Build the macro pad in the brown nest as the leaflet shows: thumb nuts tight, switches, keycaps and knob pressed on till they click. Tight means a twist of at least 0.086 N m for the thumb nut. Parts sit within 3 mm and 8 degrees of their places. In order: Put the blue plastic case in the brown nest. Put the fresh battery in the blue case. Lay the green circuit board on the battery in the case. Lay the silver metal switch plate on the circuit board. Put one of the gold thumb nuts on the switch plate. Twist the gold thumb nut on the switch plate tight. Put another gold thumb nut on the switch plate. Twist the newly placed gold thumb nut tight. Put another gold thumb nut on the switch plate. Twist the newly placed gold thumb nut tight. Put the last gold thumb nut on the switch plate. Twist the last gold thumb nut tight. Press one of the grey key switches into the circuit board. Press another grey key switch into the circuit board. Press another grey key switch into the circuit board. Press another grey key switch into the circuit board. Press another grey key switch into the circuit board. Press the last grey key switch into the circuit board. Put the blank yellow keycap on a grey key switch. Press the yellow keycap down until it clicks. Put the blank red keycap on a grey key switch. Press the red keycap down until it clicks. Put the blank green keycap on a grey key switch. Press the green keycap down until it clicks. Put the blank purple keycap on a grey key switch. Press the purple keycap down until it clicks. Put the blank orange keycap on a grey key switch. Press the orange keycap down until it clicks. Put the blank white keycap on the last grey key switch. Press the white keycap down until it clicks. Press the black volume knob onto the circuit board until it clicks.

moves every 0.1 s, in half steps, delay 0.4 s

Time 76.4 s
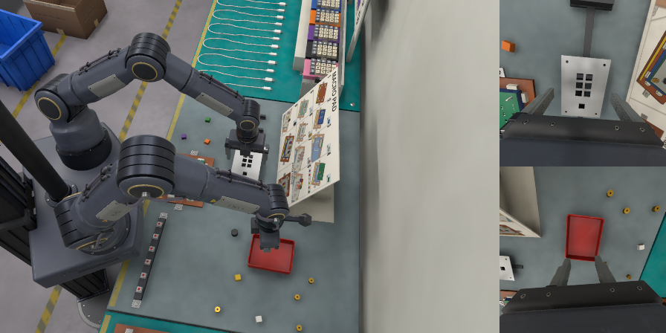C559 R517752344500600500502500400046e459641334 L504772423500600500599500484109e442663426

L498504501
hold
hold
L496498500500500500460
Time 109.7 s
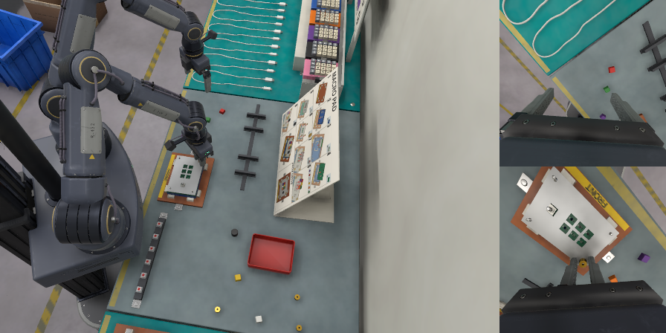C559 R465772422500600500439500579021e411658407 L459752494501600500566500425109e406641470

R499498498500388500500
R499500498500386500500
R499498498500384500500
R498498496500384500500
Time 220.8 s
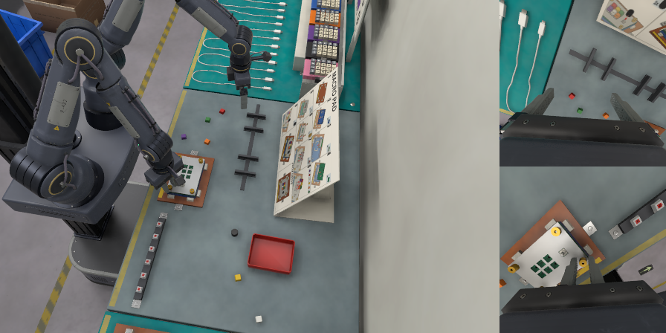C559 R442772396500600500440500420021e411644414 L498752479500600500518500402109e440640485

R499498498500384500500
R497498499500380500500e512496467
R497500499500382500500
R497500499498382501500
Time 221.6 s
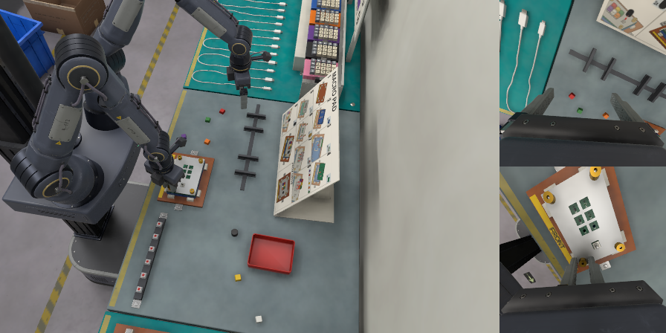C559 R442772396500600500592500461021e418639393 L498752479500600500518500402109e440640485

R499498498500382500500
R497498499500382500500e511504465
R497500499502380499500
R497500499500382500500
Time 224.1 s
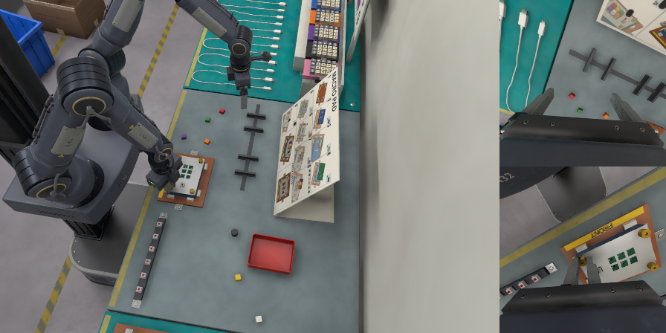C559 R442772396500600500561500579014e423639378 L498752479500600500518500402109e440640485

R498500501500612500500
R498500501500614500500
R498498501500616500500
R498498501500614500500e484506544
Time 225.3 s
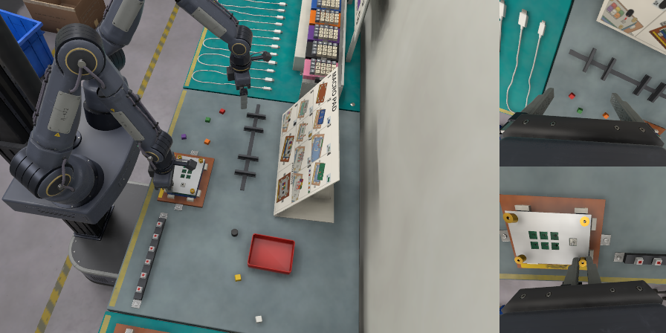C559 R442772396499600500486500401014e414641404 L498752479500600500518500402109e440640485

R497500499500616500500
R499500498500618500500e481532550
R499498498500614500500
R497500499499614498500e481534546
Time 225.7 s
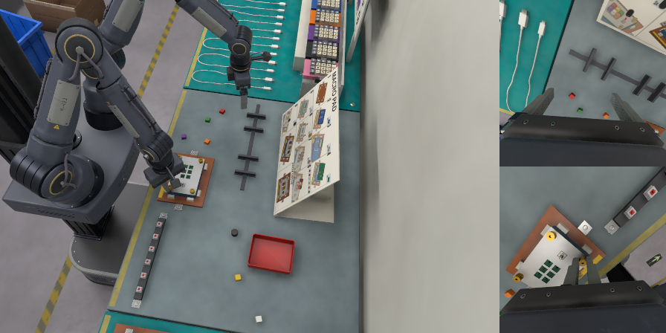C559 R442772396500600500416500446013e410645416 L498752479500600500518500402109e440640485

R496500497499616498500
R496498497500614500500e485532537
R496500497500616500500
R497500499500614500500
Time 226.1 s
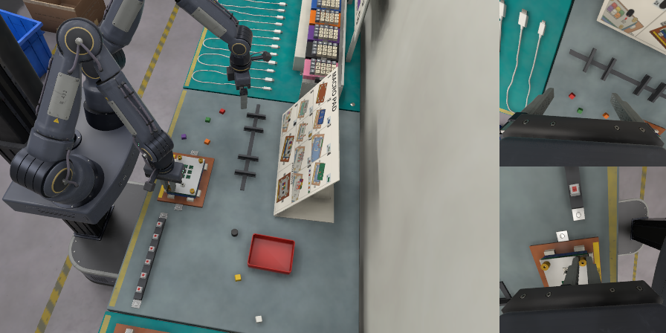C559 R442772396500600500405500531013e406651426 L498752479500600500518500402109e440640485

R497500499500608500510e490528528
R497500499500566500508
R497498499500522500500
hold
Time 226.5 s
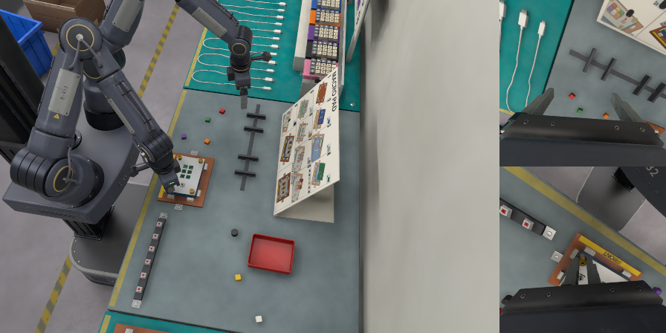C559 R442772396500600500463500593013e402658434 L498752479500600500518500402109e440640485

hold
R497500499
hold
hold
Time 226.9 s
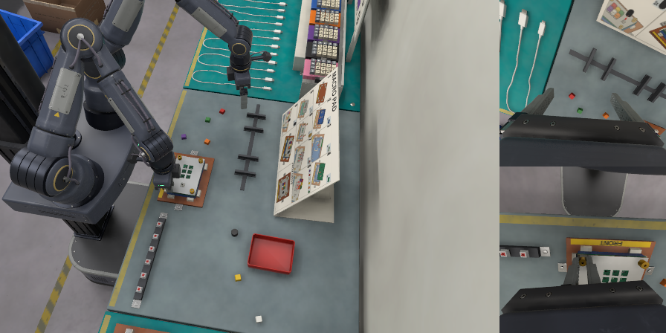C559 R442772396500600500503500600017e401662438 L498752479500600500518500402109e440640485

hold
R499498498500452500500
R499498498500404500500e510478479
R497500499500384500500
R496500497500384500500e512472471
R497498499500384500500
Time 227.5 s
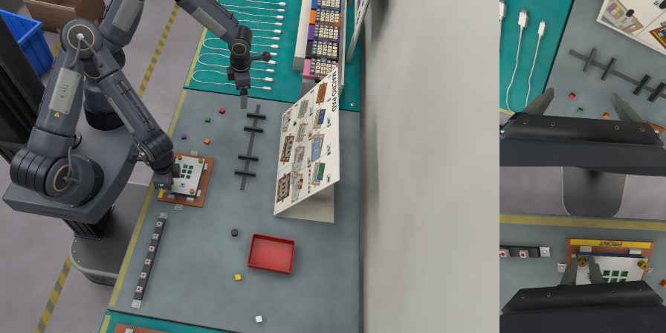C559 R442772396500600500502500600021e401661438 L498752479500600500518500402109e440640485

R497498499500384500500e516470465
R499498498500382500500
R499500498500386500500e519472459
R497500499500386500500
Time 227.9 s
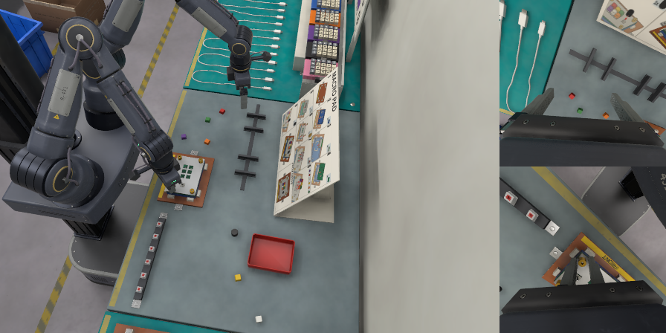C559 R442772396500600500431500572021e403656432 L498752479500600500518500402109e440640485

R497498499500384500500
R497498499500384500500e520476451
R499500498500384500500
R499500498498386501500
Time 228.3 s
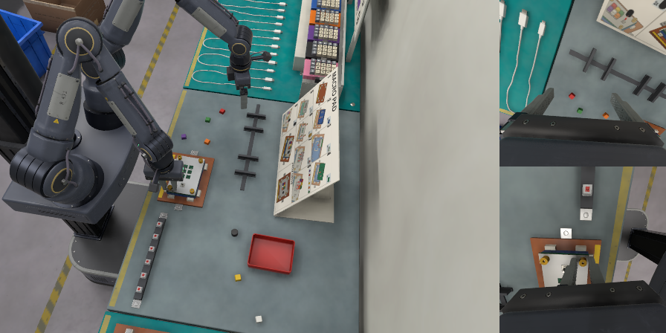C559 R442772396500600500400500493021e407649424 L498752479500600500518500402109e440640485

R497498499500386500500
R497498499500386500500
R497498499500384500500
R497500499500384500500e517494462
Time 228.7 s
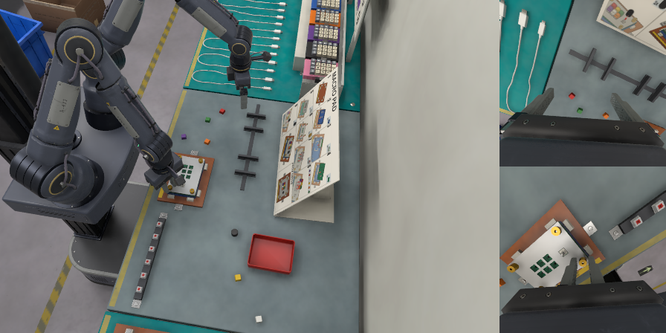C559 R442772396500600500442500419021e411643413 L498752479500600500518500402109e440640485

R497500499500384500500
R497498499498384501500
R499498498498386501500
R499500498500386500500
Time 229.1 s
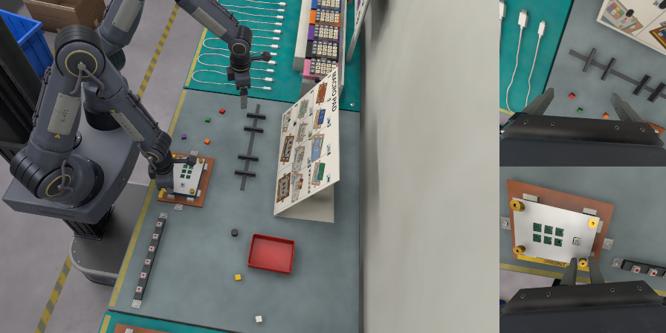C559 R442772396500600500524500403021e415640401 L498752479500600500518500402109e440640485

R497500499500384500500
R497498499500386500500
R497498499500384500500
R499498498500384500500e512502467
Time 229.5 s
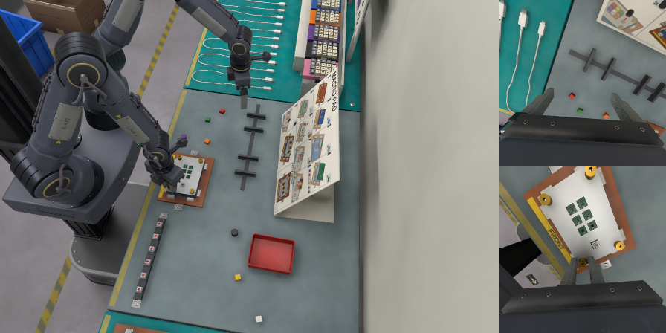C559 R442772396500600499590500456021e418639394 L498752479500600500518500402109e440640485

R499500498500384500500
R497500499500386500500
R497500499500384500500
R497498499500386500500
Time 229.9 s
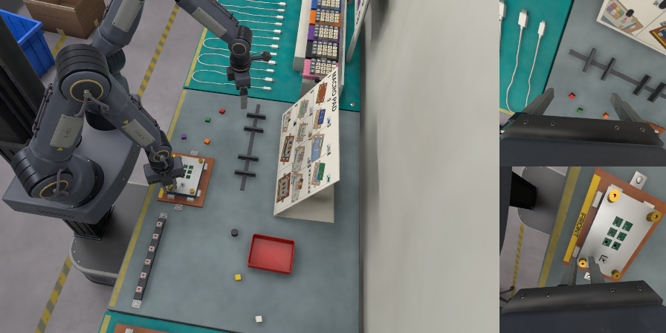C559 R442772396500600500591500541021e421639385 L498752479500600500518500402109e440640485

R499498498500386500500e513508460
R499498498500384500500
R497500499500394500479
R498500501502432499500
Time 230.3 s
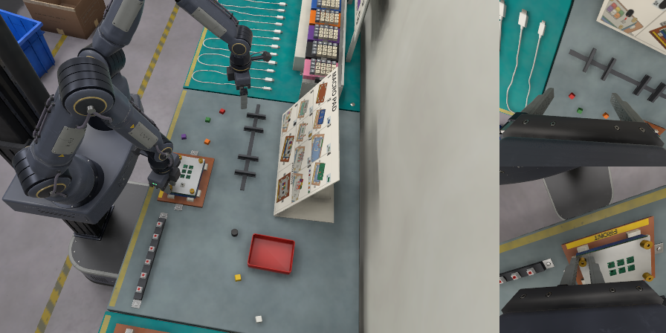C559 R442772396500600500527500596021e424640377 L498752479500600500518500402109e440640485

hold
R497498499500498500500
hold
hold
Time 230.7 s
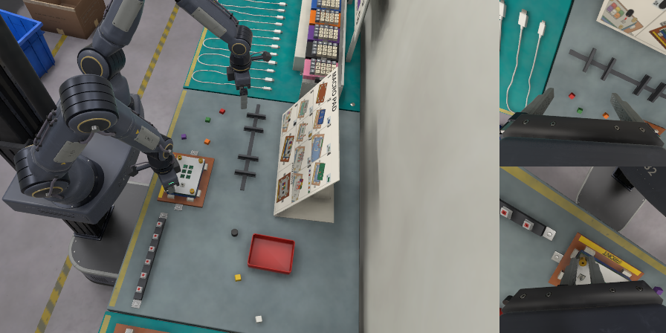C559 R442772396500600499446501584021e427642368 L498752479500600500518500402109e440640485

R497500499500548500500
R497500499500596500500e489490539
R497500499500612500500
R497500499500612500500
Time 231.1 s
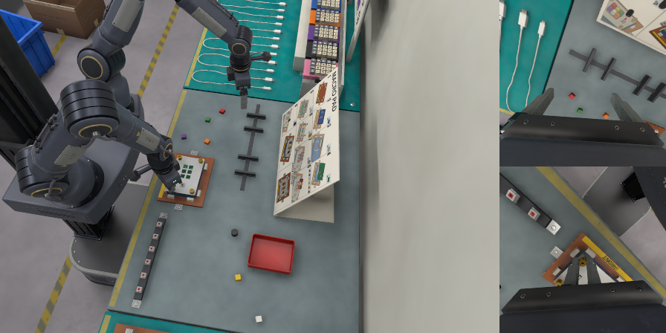C559 R442772396500600500437500578013e427642367 L498752479500600500518500402109e440640485

R497500499500614500500
R497500499500614500500
R498500501500612500500e486496543
R498500501500612500500
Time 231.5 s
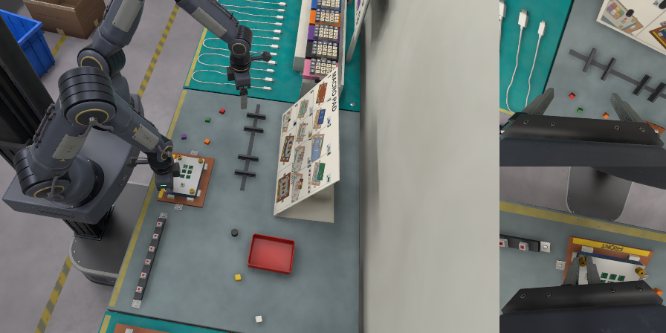C559 R442772396500600500499500600013e425640373 L498752479500600500518500402109e440640485

R498500501500614500500
R498500501500612500500
R498500501500612500500
R498500501500614500500
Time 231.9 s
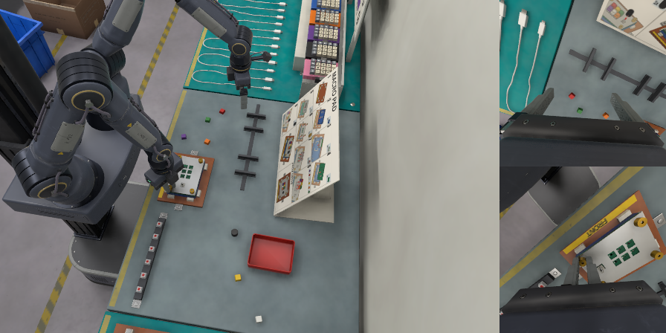C559 R442772396500600500567500574013e422639381 L498752479500600500518500402109e440640485

R498500501500612500500
R498500501500612500500e486504543
R498500501500612500500
R498500501500612500500
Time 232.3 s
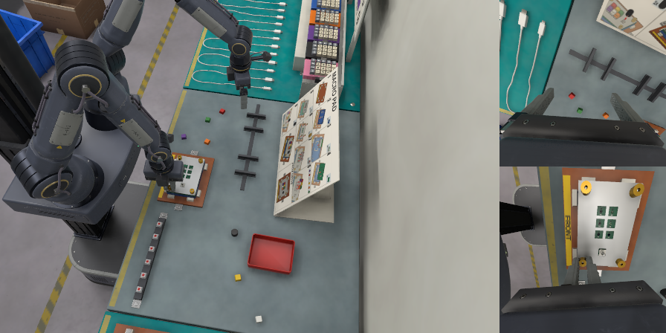C559 R442772396500600500599500486013e420639389 L498752479500600500518500402109e440640485

R500500500500614500500
R500500500500612500500
R497500499499612498500e484514551
R497500499499612498500
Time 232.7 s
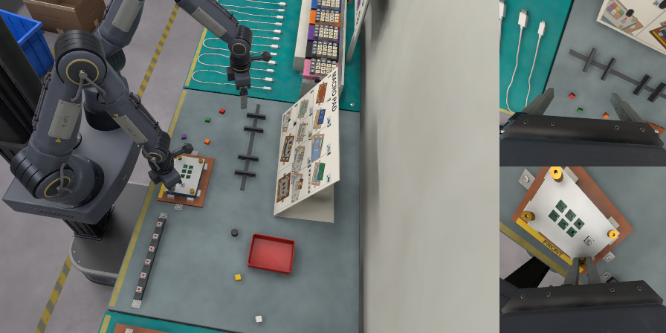C559 R442772396500600500554500416013e417639397 L498752479500600500518500402109e440641485

R497500499500614500500
R497500499500610500500e480524553
R497500499500612500500
R497500499500610500500
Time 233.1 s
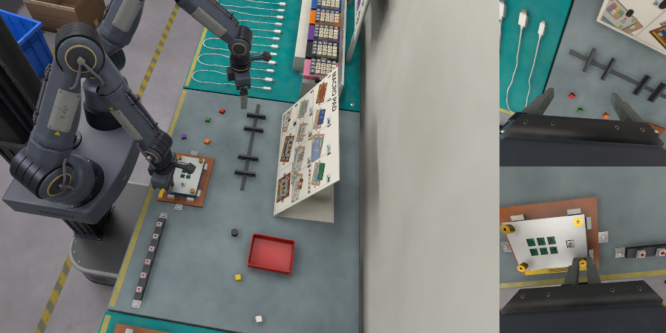C559 R442772396500600500471500404013e413641407 L498752479500600500518500402109e440640485

R499500498500588500500e486522543
R499500498500568500500
R497500499500556500500
R497500499499554498500
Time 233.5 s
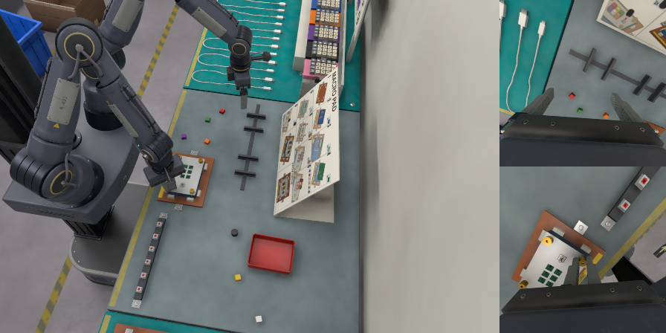C559 R442772396500600500409500458013e409646418 L498752479500600500518500402109e440641485

R497500499499554498500e490518523
R497500499500554500500
R499500498500554500500
R497500499500556500500
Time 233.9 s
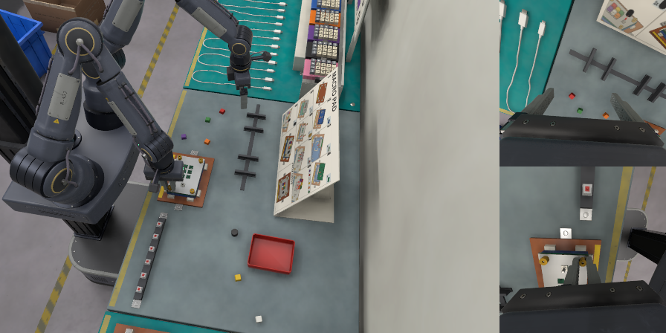C559 R442772396500600500400500509013e406650425 L498752479500600500518500402109e440640485

R497500499500556500500e492518520
R497500499500552500500
R497498499500540500500
R497500499500500500500
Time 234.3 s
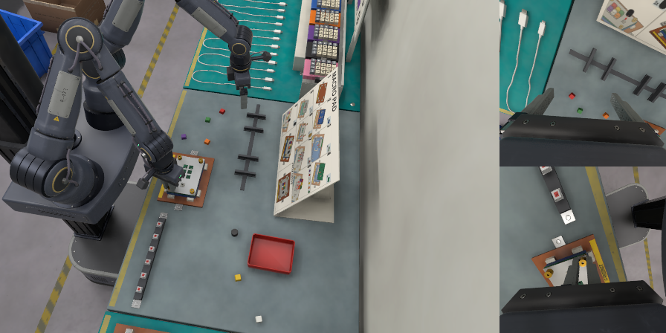C559 R442772396500600500412500548013e404653429 L498752479500600500518500402109e440640485

hold
hold
hold
hold
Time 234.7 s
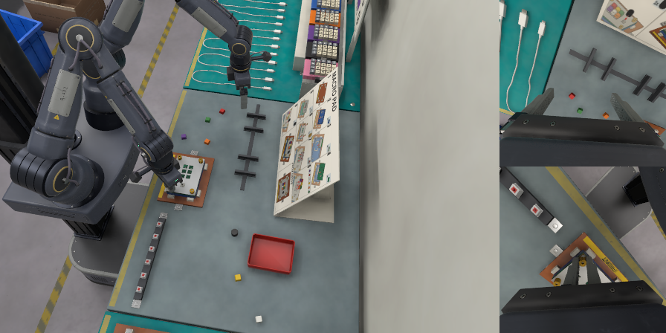C559 R442772396500600500432500573013e403656433 L498752479500600500518500402109e440640485

R497498499500502500500
R497498499500512500500
R497500499500524500500
R497500499500518500500
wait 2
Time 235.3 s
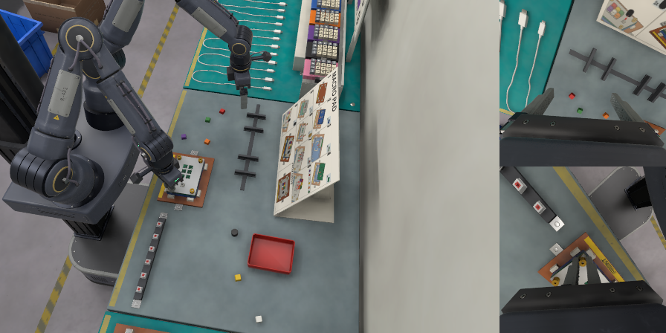C559 R442772396500600500428500569013e403656432 L498752479500600500518500402109e440640485

R497498499502502499510
R497498499502502499508
hold
hold
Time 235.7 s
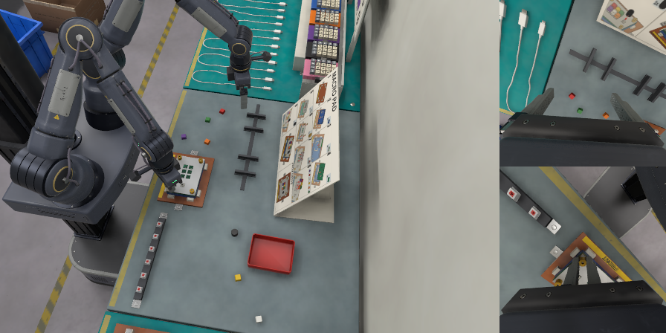C559 R442772396500600499435501576013e403656433 L498752479500600500518500402109e440640485

R499500498
hold
hold
hold
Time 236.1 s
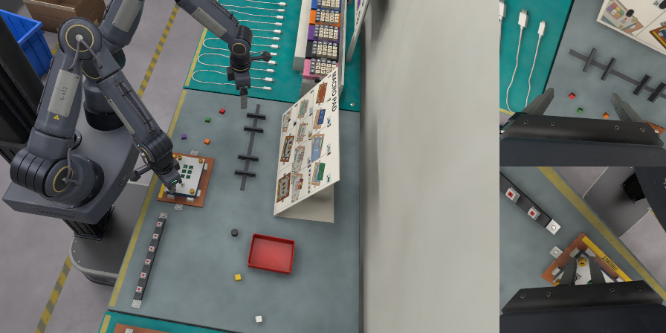C559 R442772396500600500436500577023e403656433 L498752479500600500518500402109e440640485

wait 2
R497468495500498500500e478488500
R495440487500492500491
R489448461500472500500
R484468430500452500500
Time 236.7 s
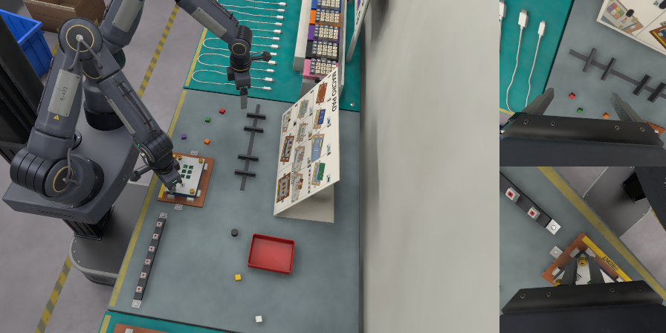C559 R442772396500600500436500577021e403656433 L498752479500600500518500402109e440640485

R480486409500440500500
R480496404500438500500
R479508412500440500500
R482516426498448501500e552482417
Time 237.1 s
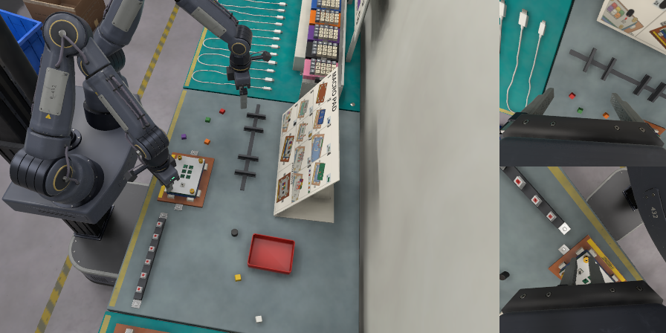C559 R441763391500600500426500567021e398650429 L498752479500600500518499402109e440640485

R488524450498466501500e547498442
R493530477498484501500e542508463
R496524493e530510480
R499514498e518508491
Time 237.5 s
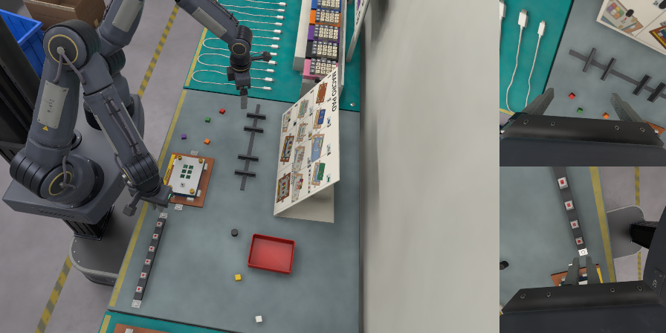C559 R437763371500600501404500528012e409640409 L498752479500600500518500402109e440640485

Re507504496
hold
R497500499
hold
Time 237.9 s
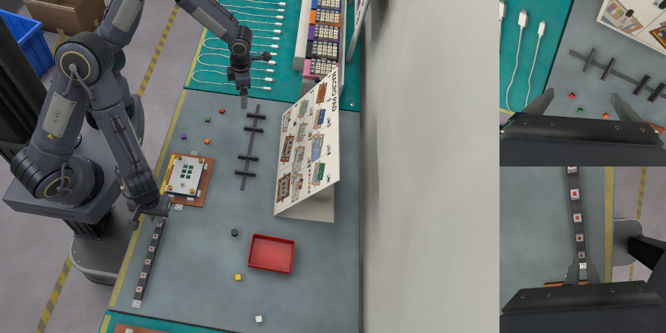C559 R436768366499600500401499516012e418641399 L498752479500600500518500402109e440640485

hold
hold
hold
hold
hold
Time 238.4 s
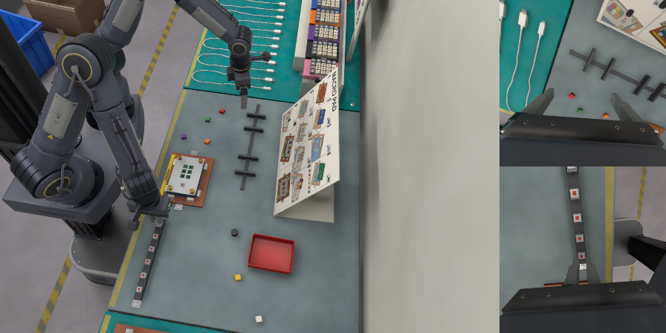C559 R436769366499600500401500517012e419641399 L498752479500600500518500402109e440640485

R500514500
R502528499e533516481
R501526497e528514481
R499516498e518508486
R497508499e511504490
R497504499e506502495
Re504502498
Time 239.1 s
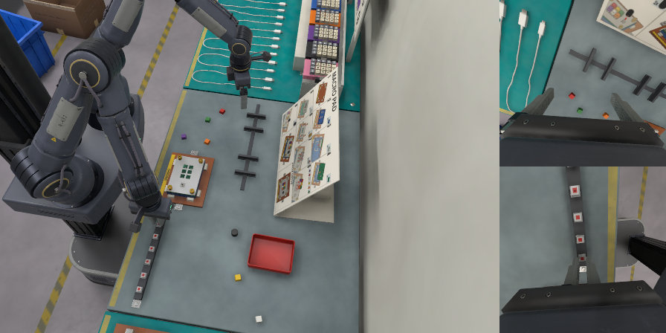C559 R437773366499600500401499517012e422643397 L498752479500600500518500402109e440640485

hold
hold
R499500498502500499488
hold
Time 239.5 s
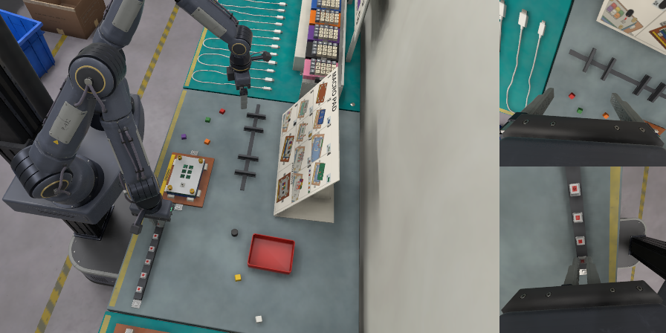C559 R436775366500600500401500517012e425644394 L498752479500600500518500402109e440640485

hold
hold
hold
hold
hold
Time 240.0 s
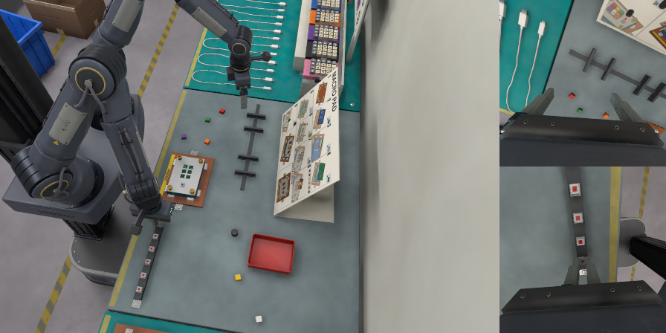C559 R437775366500600501401500517012e425644393 L498752479500600500518500402109e440640485

hold
R498462501e462486540
R502430508
R511434539
R527458569
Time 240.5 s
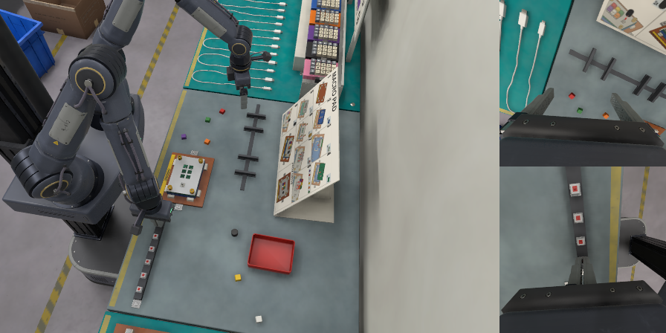C559 R437775366500600501401500517003e425644393 L498752479500600500518500402109e440640485

R537480589
R540494599
R540498605e463534573
R539498602e468536564
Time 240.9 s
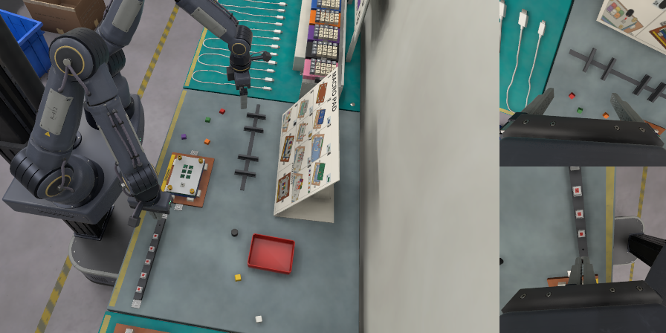C559 R438764370500600501401500517003e413640404 L498752479500600500518500402109e440640485

R540498603
R540502599
R533508582
R524514564
